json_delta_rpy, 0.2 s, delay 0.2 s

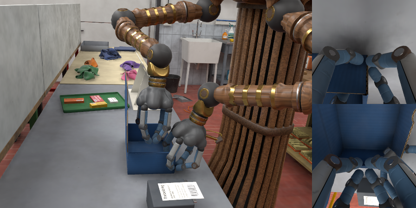R 569 214 124, 12 15 -98, -48 87 8, 15, tips 0 -18 178, 16 0 179, 0 16 178, -18 3 179. L 499 264 31, 32 -13 -94, -44 86 -27, 16, tips 0 19 170, 19 4 171, 1 -17 172, -22 3 173. Base. Camera 951 1028 558, -41 -85 -33, -91 42 6

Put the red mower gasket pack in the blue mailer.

{"right": {"position": {"x": -11.5, "y": -38.9, "z": 4.4}, "grip": 0.14, "thumb": {"thumb_x": 0.0, "thumb_y": -1.8, "thumb_z": 1.0}, "index": {"index_x": 1.4, "index_y": 0.0, "index_z": 0.8}, "middle": {"middle_x": 0.0, "middle_y": 2.0, "middle_z": 0.8}, "ring": {"ring_x": -1.2, "ring_y": -0.3, "ring_z": -0.2}}, "left": {"position": {"x": 0.5, "y": 0.0, "z": 2.5}, "grip": 0.35, "thumb": {"thumb_x": 0.0, "thumb_y": 3.2, "thumb_z": 1.3}, "index": {"index_x": 2.0, "index_y": -0.7, "index_z": 1.4}}}
